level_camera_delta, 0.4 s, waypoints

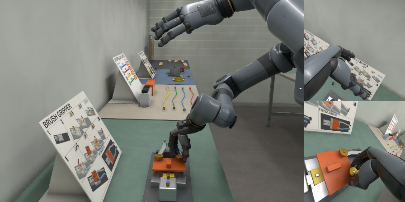R 97 425 959, 1 100 0, -50 0 87, 31, tips 17 22 123, 26 70 125, 6 70 125, -13 40 64. L 62 5 851, -48 55 68, 80 -4 60, 96, tips 17 13 122, 29 -106 123, 6 -107 125, -18 -107 121. Base. Camera 505, 0 23 97, 100 0 0

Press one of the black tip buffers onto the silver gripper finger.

R499487499500500501502t500500500i500501500m500502500r500500502 L500500500 B500500500
